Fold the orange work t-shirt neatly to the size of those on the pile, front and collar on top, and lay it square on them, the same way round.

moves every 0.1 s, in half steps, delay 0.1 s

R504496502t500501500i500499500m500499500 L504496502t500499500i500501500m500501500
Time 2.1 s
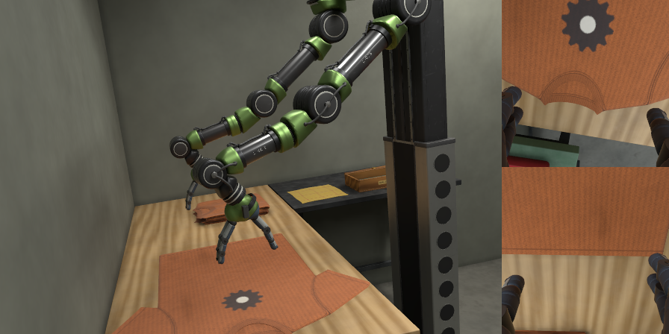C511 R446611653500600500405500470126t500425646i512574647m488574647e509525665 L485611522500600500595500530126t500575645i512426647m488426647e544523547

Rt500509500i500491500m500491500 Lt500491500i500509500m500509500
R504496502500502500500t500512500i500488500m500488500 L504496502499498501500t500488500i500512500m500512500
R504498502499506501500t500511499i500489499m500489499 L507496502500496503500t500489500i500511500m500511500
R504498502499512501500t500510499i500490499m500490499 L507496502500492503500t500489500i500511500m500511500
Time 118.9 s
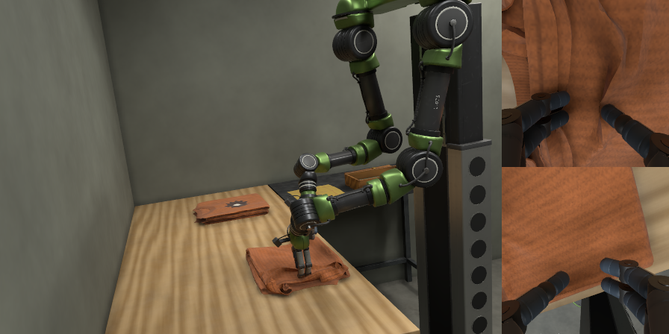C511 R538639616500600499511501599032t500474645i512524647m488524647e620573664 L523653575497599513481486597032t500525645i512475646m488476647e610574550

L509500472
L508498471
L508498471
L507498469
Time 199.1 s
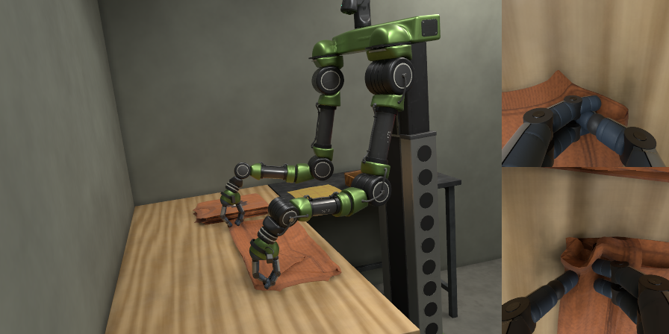C511 R463655714500600499593500536015t500484646i512515647m488515647e566606724 L496658565500600500400500491000t500495639i512507641m488508641e590603606

R493498539500506500500
R495500535500506500500
R495500532501506501500
R496498528
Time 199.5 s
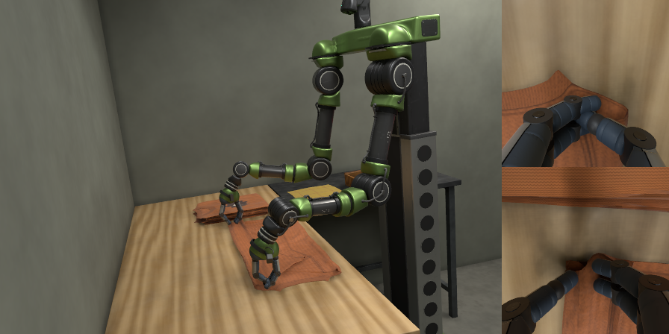C511 R462655721500600499595500532015t500484646i512515647m488515646e564606725 L496658565500600500400500491000t500495639i512507641m488508641e590603606

R498494524
R501484518500500500500
R502474514500498500500
R505462512500494500500
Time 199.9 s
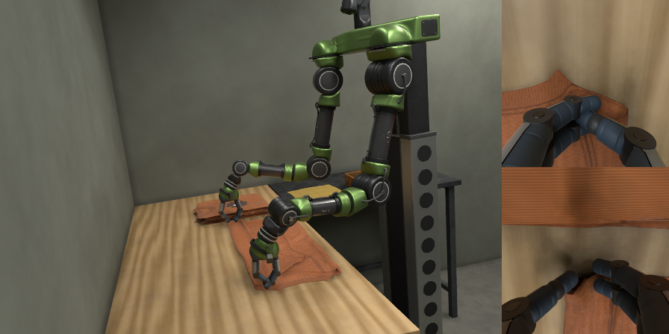C511 R461654725500600500595501531015t500484646i512515647m488515646e564606726 L496658565500600500400500491000t500495639i512507641m488508641e590603606

R508458509500492500500
R508460506500492500500
R507466504500494500500
R506474503500496500500
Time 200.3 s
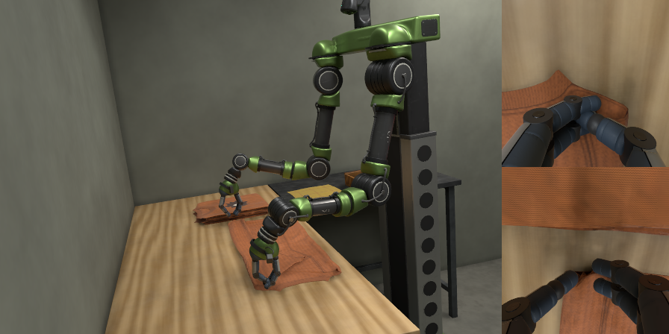C511 R462647727499600500594501535015t500484646i512515647m488515646e564606726 L496658565500600500400500491000t500495639i512507641m488508641e590603606

R504482502
hold
hold
hold
